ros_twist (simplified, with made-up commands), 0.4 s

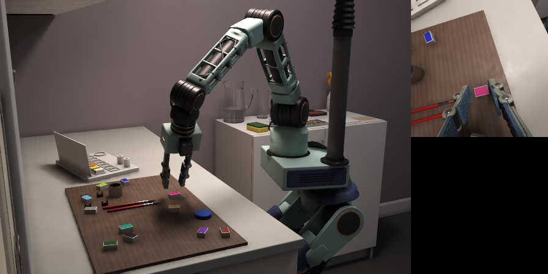R 448 243 64, 11 -41 -91, -97 -25 -1, 37. Base. Camera 534 1446 482, -14 -96 -24, -99 15 -1

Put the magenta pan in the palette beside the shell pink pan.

twist: {linear: {x: -0.001, y: 0.002, z: -0.008}, angular: {x: 0.00, y: 0.00, z: 0.00}}
gripper: {position: 0.037}
cmd_vel: {linear: {x: 0.000, y: 0.000}, angular: {z: 0.000}}
